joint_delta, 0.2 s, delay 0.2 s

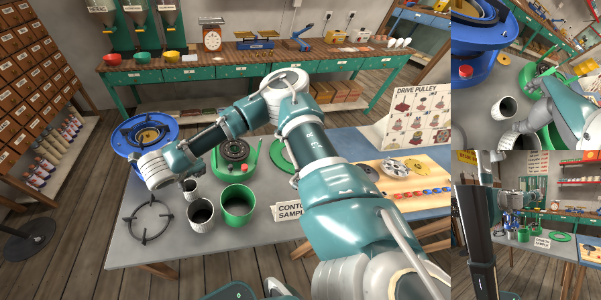R joints 95 23 -112 116 61 -99 142, 473 -49 136, 1 -1 -100, 69 -73 1, 78, tips 15 0 125, 24 93 126, 6 93 125, -10 40 66, -22 39 59. Torso joints 744. Base. Head -23 48. Camera 127 -33 644, 61 -26 -74, -39 -92 0

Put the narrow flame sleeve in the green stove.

R478484491472479514493499t500500500m500500500r500500500l501500499 B500500500
